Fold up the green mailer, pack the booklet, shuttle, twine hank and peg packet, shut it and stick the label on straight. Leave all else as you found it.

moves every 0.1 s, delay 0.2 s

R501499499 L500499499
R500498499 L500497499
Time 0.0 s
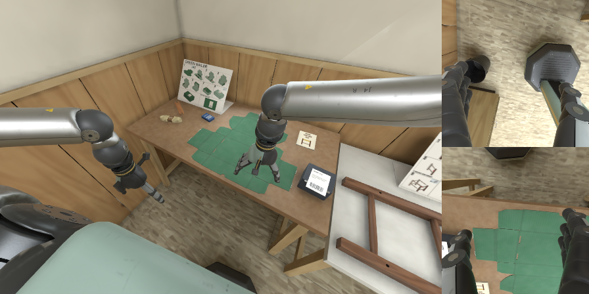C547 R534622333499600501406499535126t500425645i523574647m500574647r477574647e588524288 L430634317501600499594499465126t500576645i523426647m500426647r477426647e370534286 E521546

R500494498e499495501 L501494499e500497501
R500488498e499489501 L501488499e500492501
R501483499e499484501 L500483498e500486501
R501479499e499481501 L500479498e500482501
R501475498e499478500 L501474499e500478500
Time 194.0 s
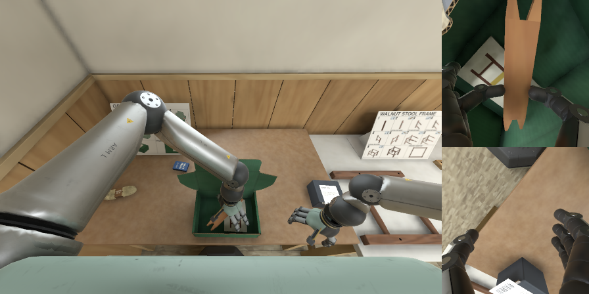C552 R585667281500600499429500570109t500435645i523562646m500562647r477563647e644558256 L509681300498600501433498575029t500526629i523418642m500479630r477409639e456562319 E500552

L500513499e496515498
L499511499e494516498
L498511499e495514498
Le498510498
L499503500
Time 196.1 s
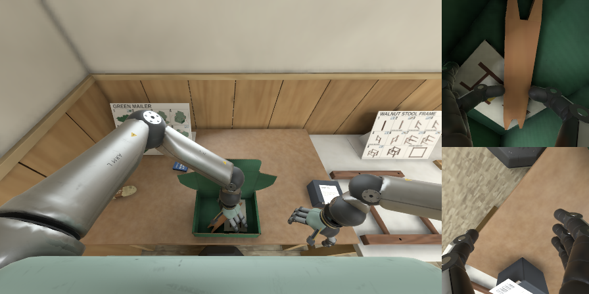C552 R585667281500600499429500570109t500435645i523562646m500562647r477563647e644558256 L509689300500600499434501575030t500527629i523416641m500478631r477409639e452571318 E500552

Lt500502500i500501500m500499500r500501501
Lt500504500m500497500r500500501
Lt500507500i500496498m500492500r500498498
Li500489493m500492500r500497497
Lt500503500r500493494
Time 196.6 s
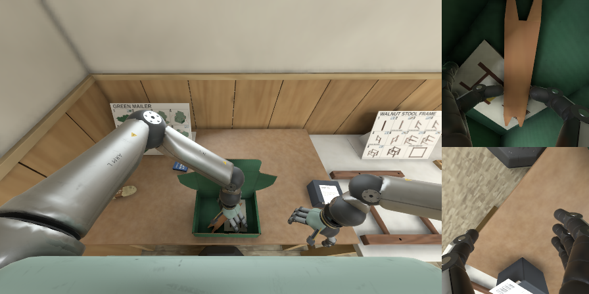C552 R585667281500600499429500570109t500435645i523562646m500562647r477563647e644558256 L509689300500600499434501575037t500530629i523415641m500475631r477408638e452571318 E500552

Li500488492m500497500r500491493
Li500490493r500490492
Lr500490491
L500494499502500501500i500495496r500496496
L499487499502500502500i500496496r500497497
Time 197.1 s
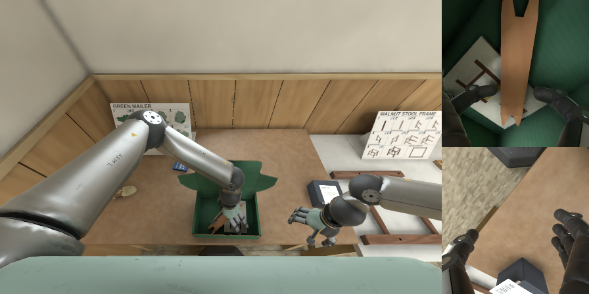C552 R585667281500600499429500570109t500435645i523562646m500562647r477563647e644558256 L509689300500600499434501575046t500533629i523401632m500469631r477400632e453571318 E500552

L499476499i500495496r500498498
L499466499r500498498
L499460500
L499458499
L499459499i500501501r500495496e496471503
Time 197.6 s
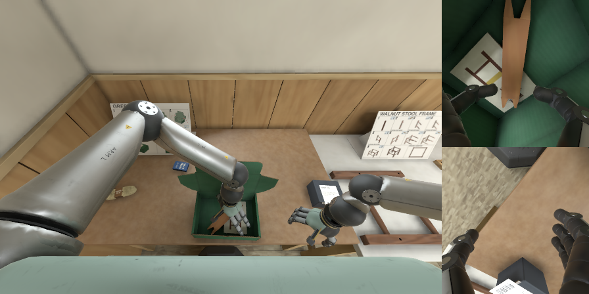C552 R585667281500600499429500570109t500435645i523562646m500562647r477563647e644558256 L509675300499600501433498575047t500533629i523395627m500469631r477402633e452562320 E500552

L500462499i500502502e497472502
L500477499r500496496e499483501
L499492499r500497497
Li500501501r500497497
hold
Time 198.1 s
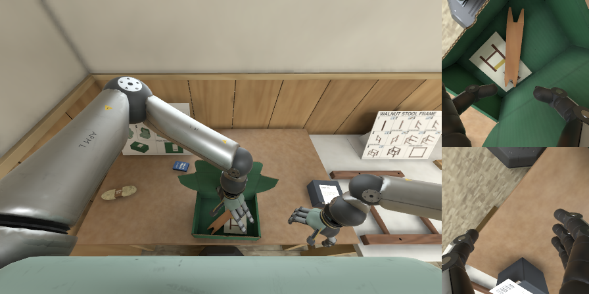C552 R585667281500600499429500570109t500435645i523562646m500562647r477563647e644558256 L509660300498600501434498575047t500533629i523397629m500469631r477401632e450551321 E500552

Lr500498498
Lt500505505i500504503m500495505r500502501
Lt500516514i500513510m500482514r500510508
Lt500529516i500519513m500467515r500518511
Lt500535510i500523513m500465509r500516509
Lt500525504i500518509r500512506
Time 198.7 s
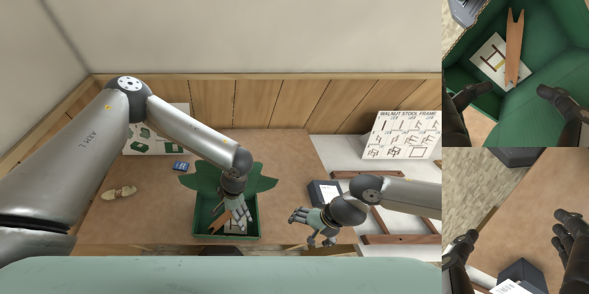C552 R585667281500600499429500570109t500435645i523562646m500562647r477563647e644558256 L509660300498600501434498575080t500548642i523408638m500450644r477411640e450551321 E500552

Lt500516499m500489500r500508503
Lm500497500
hold
L495499500t500498500i500502500m500502500r500503500
L477499502t500494500i500506500m500506500r500506500
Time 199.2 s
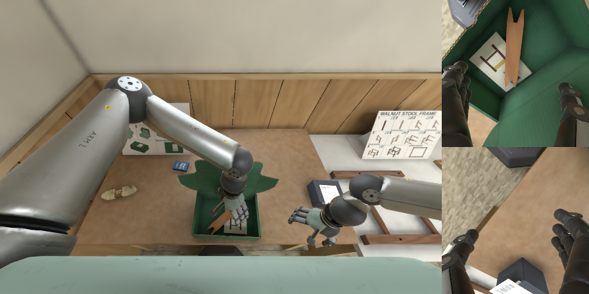C552 R585667281500600499429500570109t500435645i523562646m500562647r477563647e644558256 L509660300498600501434498575126t500575645i523426646m500426647r477426647e450551321 E500552

L458500503t500491500i500508500m500508500r500508500
L448500503t500490500i500510500m500510500r500510500
L446501502t500490500i500510500m500510500r500510500e451493497
Re501499500 L447501501500502500500t500492500i500511500m500510500r500510500
L448501501500504500500t500494500i500511500m500510500r500510500
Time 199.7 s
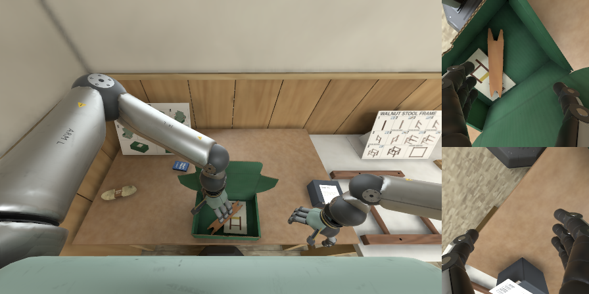C552 R585667281500600499429500570109t500435645i523562646m500562647r477563647e644558256 L489661302498600501433498575107t500563645i523438647m500438647r477438647e430550320 E500552

L448501501500505500500t500495500i500511500m500511500r500511500
L448500502500506500500t500494500i500505500m500504500r500504500
L447502503500506500500t500493499i500505500m500504500r500504500e443504475
L448503504500506500500t500492499m500503500r500503500e440511468
Re499499503 L448503505500506501500t500495500i500505500m500505500r500505500e443512463
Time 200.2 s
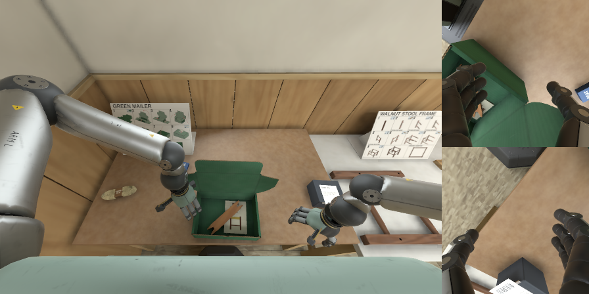C552 R585667281500600499429500570109t500435645i523562646m500562647r477563647e644558256 L461661303499600501441498581087t500555646i523451647m500450647r477450647e400548310 E500552

L448502506500506501500t500502500i500501500m500501500r500501500e450507461
Re500500501 L449502508500507500500t500501500m500501500r500501500e454507457
L449502510500507500500t500499500i500501500m500501500r500501500e459505456
L450503511500506501500t500484500i500507500m500508500r500508500e468502462
L450503513500506501500t500498500i500499500m500500499r500500499
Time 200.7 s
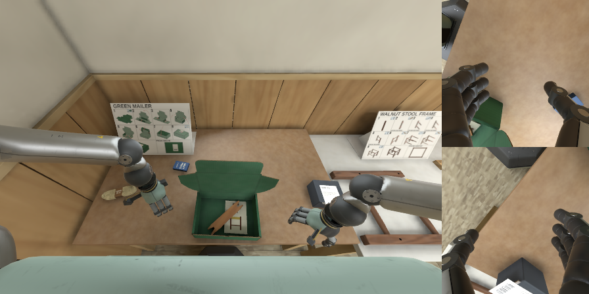C552 R585667281500600499429500570109t500435645i523562646m500562647r477563647e644558256 L434663308499600501451499587081t500552645i523454647m500453647r477453647e374553288 E500552

Re500499502 L451503514500507500500t500500499m500498500r500498500e479503466
L451503514500507500500e483504469
L451503515500506501500t500502500
L451503516500506501500
L451504516500506500500
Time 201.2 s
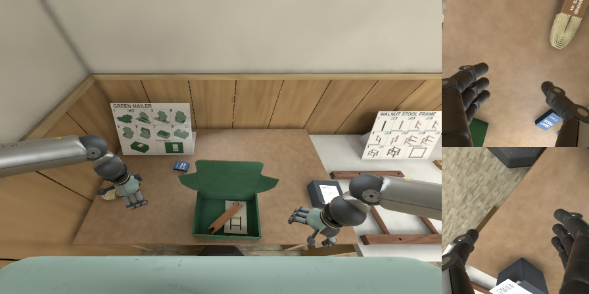C552 R586667281500600499429500570109t500435645i523562646m500562647r477563647e645558256 L407665316499600501462499592077t500548645i523453647m500453647r477453647e363554270 E500552

L452504515500507500500
L453505513501507500500
L454505512501506500500
L460505510500505501500
L470504507500504501500
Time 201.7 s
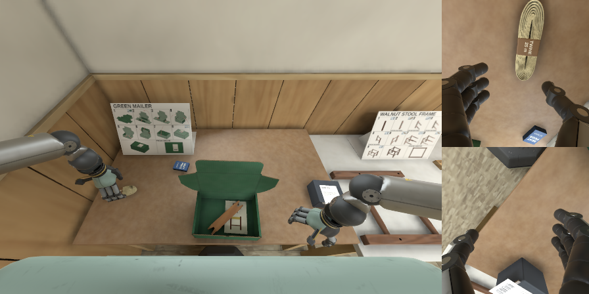C552 R586667281500600499429500570109t500435645i523562646m500562647r477563647e645558256 L381668324500600501473499596078t500549645i523453647m500453647r477453647e361554264 E500552

L484502503
L495499500
hold
hold
hold
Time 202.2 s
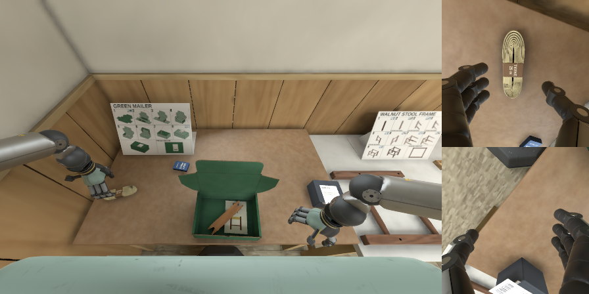C552 R586667281500600499429500570109t500435645i523562646m500562647r477563647e645558256 L372669326499600501477499597078t500549645i523453647m500453647r477453647e361555264 E500552

hold
L501500500
L502500500
L502499499
hold
hold
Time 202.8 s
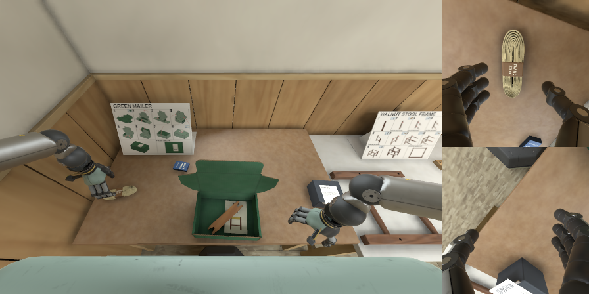C552 R586667281500600499429501570109t500435645i523562646m500562647r477563647e645558256 L373669326499600501477499597078t500549645i523453647m500453647r477453647e361555265 E500552

hold
L507507499500497500500
L514514499500494500500
L511511499500495500500
hold
hold
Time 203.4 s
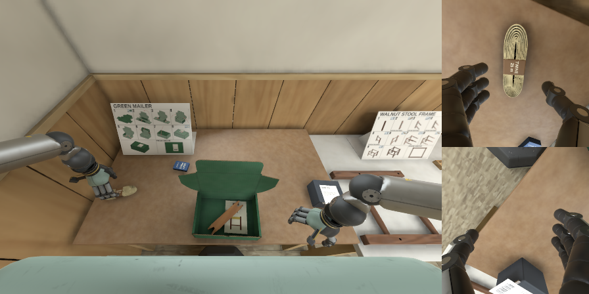C552 R586667281500600499429501570109t500435645i523562646m500562647r477563647e645558256 L376673326499600501472499596078t500549645i523453647m500453647r477453647e362556267 E500552

hold
hold
hold
L500499499
hold
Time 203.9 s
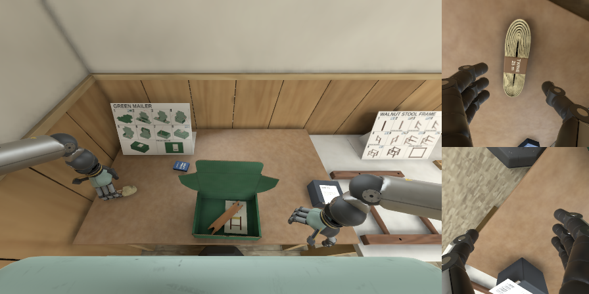C552 R586667281500600499429501570109t500435645i523562646m500562647r477563647e645558256 L376673326499600501471499596078t500549645i523453647m500453647r477453647e362556267 E500552

hold
L500519499t500496500i500503500m500503500r500503500
L500537499t500495500i500505500m500504500r500505500
L500537499m500504500
L500524500i500505500m500505500r500505500
L500512499t500497500i500505500m500505500r500505500
Lt500496500i500505500m500505500r500505500
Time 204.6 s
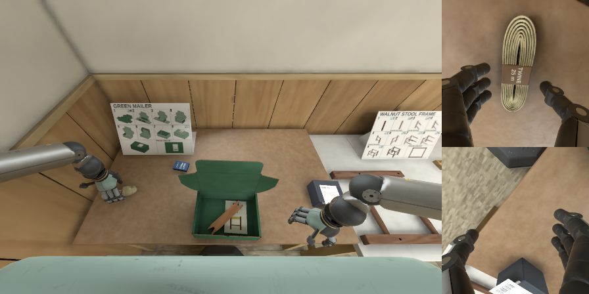C552 R586667281500600499429501570109t500435645i523562646m500562647r477563647e645558256 L376686326499600501471499596070t500545645i523457647m500457647r477457647e365562272 E500552

Lt500496500i500505500m500505500r500505500
Lt500495500i500505500m500505500r500505500
Lt500495500i500505500m500505500r500505500
Lt500495500i500505500m500505500r500505500
Lt500495500i500505500m500505500r500505500
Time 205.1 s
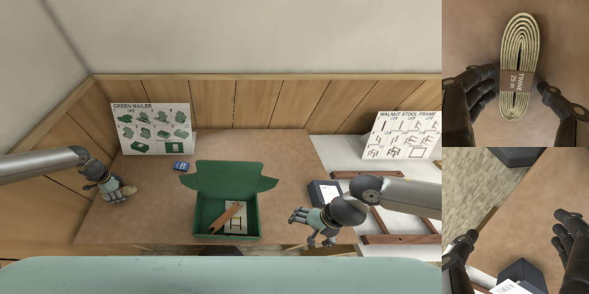C552 R586667281500600499429500570109t500435645i523562646m500562647r477563647e645558256 L376688326499600501471499596058t500540645i523464647m500464647r477464647e365563273 E500552

Lt500495500i500505500m500506500r500505500
Lt500495500i500505500m500506500r500506500
Lt500495500i500505500m500506500r500506500
Lt500494500i500505500m500506500r500506500
Lt500499500i500501500m500501500r500506500
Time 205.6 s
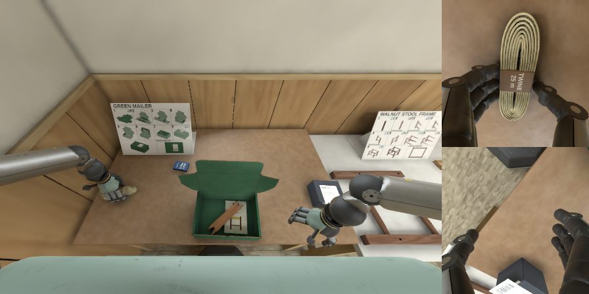C552 R586667281500600499429500570109t500435645i523562646m500562647r477563647e645558256 L376688326499600501471499596044t500534645i523471647m500471647r477472647e365563273 E500552

Lt500497499i500502499m500502499r500502499
Lt500491498i500504499m500505499r500503499
Lt500486496i500506498m500507498r500505498
Lt500485496i500507498m500508498r500506498
L500498499i500508498m500508498r500507498
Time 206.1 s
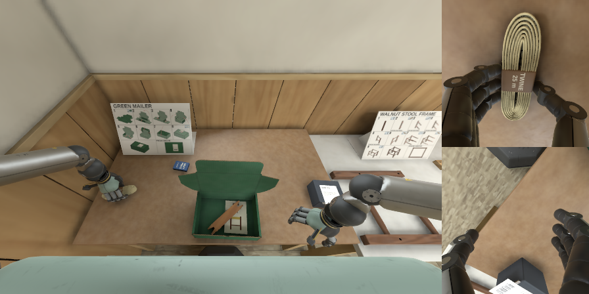C552 R586667281500600499429501570109t500435645i523562646m500562647r477563647e645558256 L376688326499600501471499596041t500532645i523473647m500473647r477475647e365563273 E500552

L500491499m500508498
L501482499
L503471497500501500500
L508463494
L522466486500503500500
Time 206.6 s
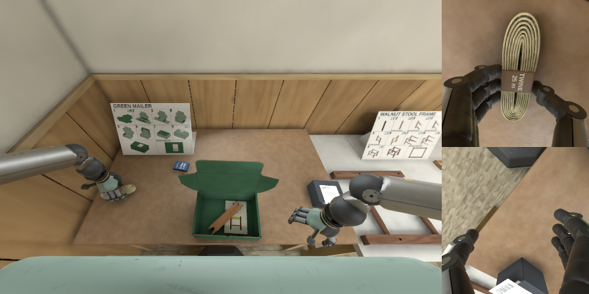C552 R586667281500600499429501570109t500435645i523562646m500562647r477563647e645558256 L377683325499600501471499596039t500531645i523474646m500474647r477475646e363560269 E500552

L537475479500504500500
L545483477500505500500
L548486479500505500500
L550488481500505500500e505498512
L551490483500505500500e508496520
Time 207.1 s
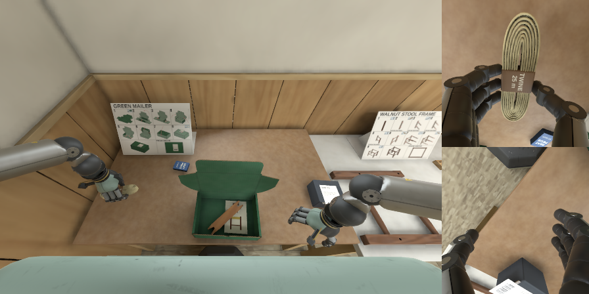C552 R586667281500600499429501570109t500435645i523562646m500562647r477563647e645558256 L393669317499600502477498597039t500531645i523474646m500474647r477475646e361556264 E500552

L552490484500505500500
L552491485499505500500
L553491486499505499500
L553492488500505499500
L552492489500505500500e530501543
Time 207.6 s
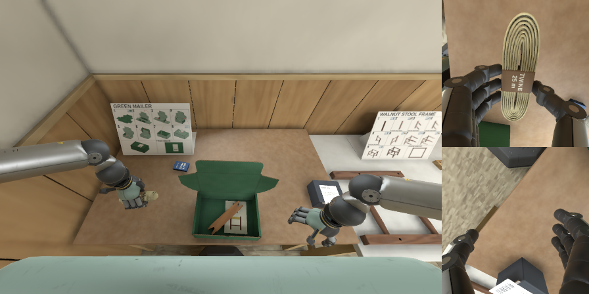C552 R586667281500600499429501570109t500435645i523562646m500562647r477563647e644558256 L421664309499600502487498599039t500531645i523474646m500474647r477475646e367556277 E500552

L553492490500505500500e535499546
L553492491500505500500
L554492491500505499500
L554492491500505499500
L553493493500504500500e556494539
